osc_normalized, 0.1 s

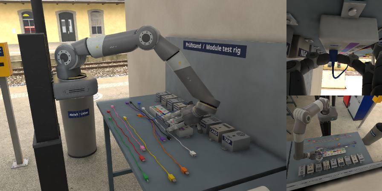R 592 -155 52, 2 80 -60, -100 2 0, 14, tips 0 -22 157, 30 94 177, 0 16 160, -30 94 177. Base. Camera -35 -1163 554, 35 89 -28, 93 -38 -3

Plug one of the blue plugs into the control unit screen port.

[0.001, 0.000, 0.025, 0.000, 0.000, 0.000, 1.00, 0.000, -0.048, 0.030, 0.000, 0.000, 0.000, 0.000, 0.073, 0.062, 0.000, 0.000, 0.000, 0.000, 0.000, 0.000]
